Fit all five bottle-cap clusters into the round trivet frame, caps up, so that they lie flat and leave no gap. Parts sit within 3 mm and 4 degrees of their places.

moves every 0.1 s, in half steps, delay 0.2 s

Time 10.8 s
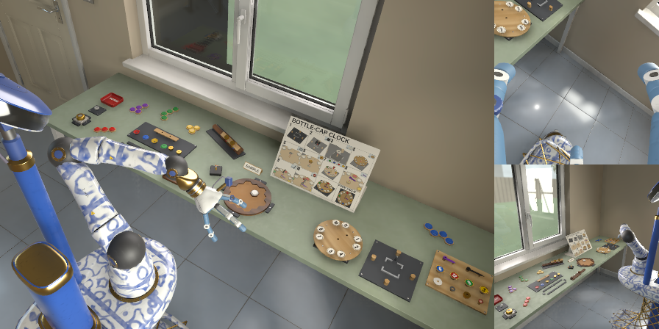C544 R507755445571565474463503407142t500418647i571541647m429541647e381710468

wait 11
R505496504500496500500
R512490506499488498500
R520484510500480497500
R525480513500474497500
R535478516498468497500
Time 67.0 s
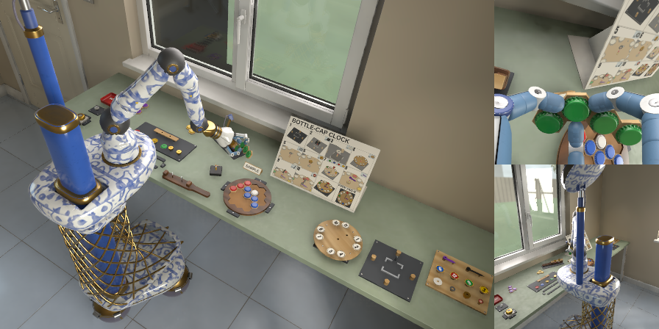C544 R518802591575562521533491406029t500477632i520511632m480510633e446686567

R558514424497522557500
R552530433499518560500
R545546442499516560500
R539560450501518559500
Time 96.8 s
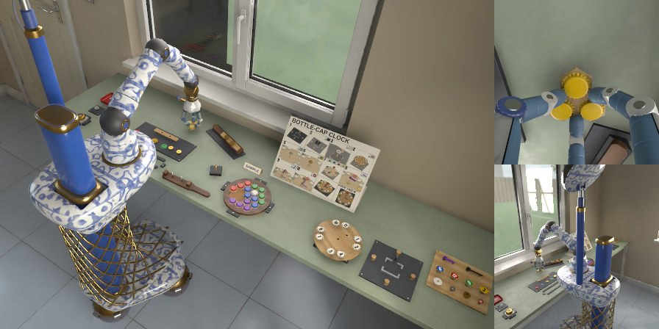C544 R450831668500600500590500543031t500478646i522512647m479512647e423706623

R506440491513494494500
R515420478523484485500
R526414466532478476500
R539416450540486469500
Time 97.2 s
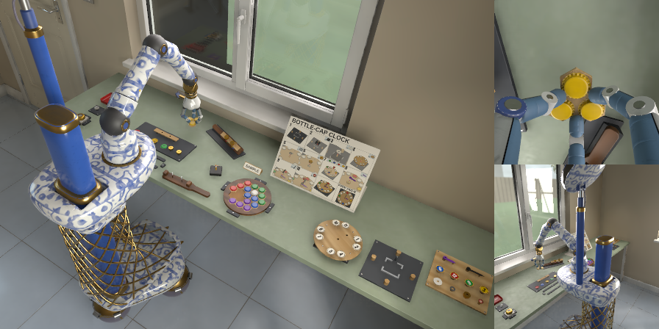C544 R451822667504600507588493546031t500478646i522512647m479512647e422700619

R551428436545500463500
R563448421541508461500
R568468410534510461500
R571488404519504459500t500509496i487493494m513493494
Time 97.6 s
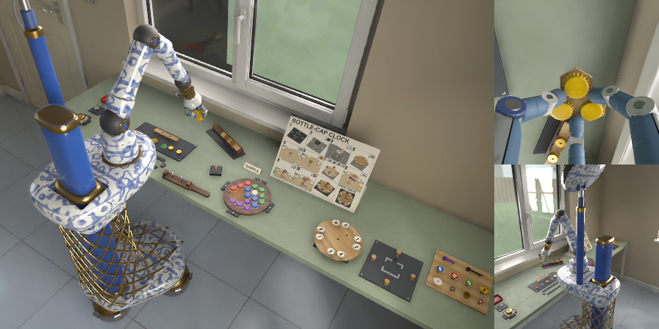C544 R461805656527589537579458544031t500478646i522512647m479512647e419682600

R570498402503496460500t500510496i486492494m515492493
R569500400484490468500t500511496i485492493m516491493
R567500399470488476500
R564500396465488480500
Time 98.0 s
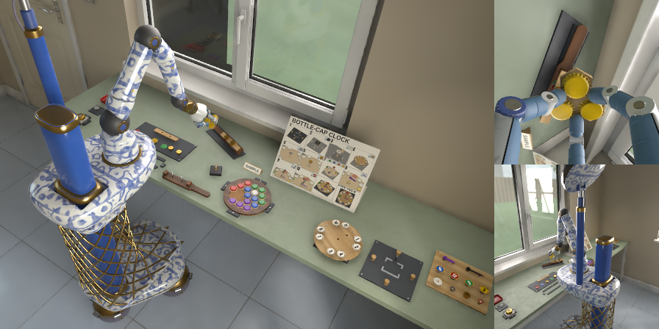C544 R479802632551574544561433542031t500478646i522512647m479512647e423679592

R561500396465490482500
R560500394466490484500
R556500392466490484500
R552498390467492486500
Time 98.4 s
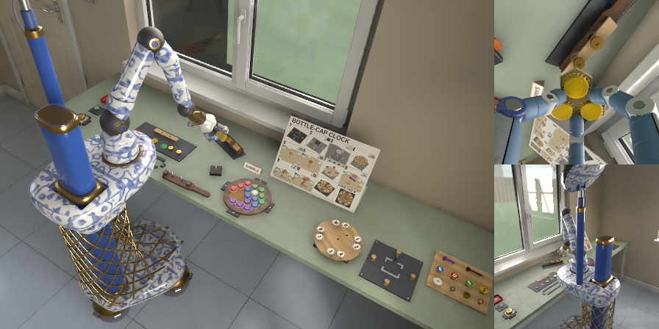C544 R491802612558575532549437561031t500478646i522512647m479512647e425679589

R549498392466492491500
R548500390468496509500
R543504393473502528500
R532508414482508531500
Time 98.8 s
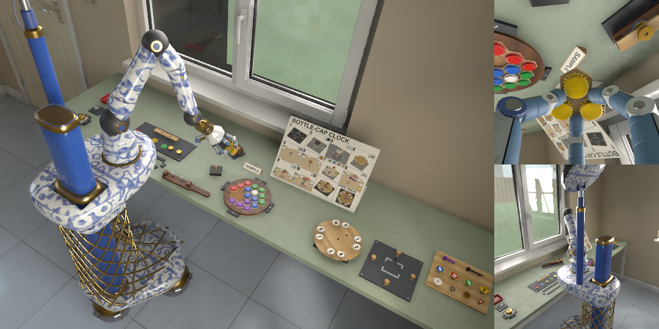C544 R503802584559579515540455580031t500478646i522512647m479512647e431680583

R523512440490510525500
R517514453494508523500t500509496i487493494m513493493
R516514456495508522500t500507497i489494496m511494495
R518522450495506525500t500508496i488494495m512493494
